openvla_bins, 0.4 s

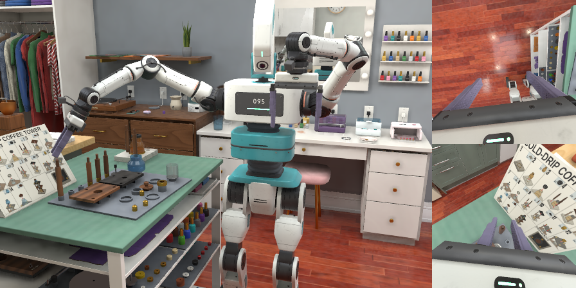R -633 34 1626, -51 86 -3, -44 -22 87, 40. L 253 -62 1331, 0 97 25, -95 -8 30, 128. Base. Camera 654, 0 -97 -25

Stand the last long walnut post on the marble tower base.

129 160 137 128 128 128 79 128 128 128 128 128 128 255 128 128 128
